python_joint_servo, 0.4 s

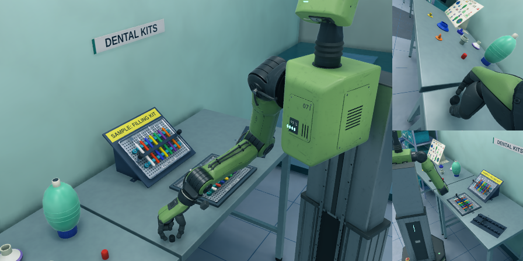R joints -24 25 115 -59 40, 355 -301 18, 0 0 -100, 92 -39 0, 17, tips 15 25 124, 15 69 125, 6 44 74, -10 40 66. Torso joints 847. Base. Camera 818 600 917, -48 -75 -45, -83 55 -4
arm.servo_j([-0.416, 0.433, 2.000, -1.023, 0.692])
arm.gripper.move(0.017)
arm.move_thumb(0.015, 0.025, 0.124)
arm.move_index(0.015, 0.069, 0.125)
arm.move_middle(0.006, 0.044, 0.074)
arm.move_ring(-0.010, 0.040, 0.066)
torso.move(0.847)
base.move(0.000, 0.000, 0.000)

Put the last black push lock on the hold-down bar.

arm.gripper.move(0.008)
arm.move_thumb(0.015, 0.032, 0.124)
arm.move_index(0.015, 0.064, 0.125)
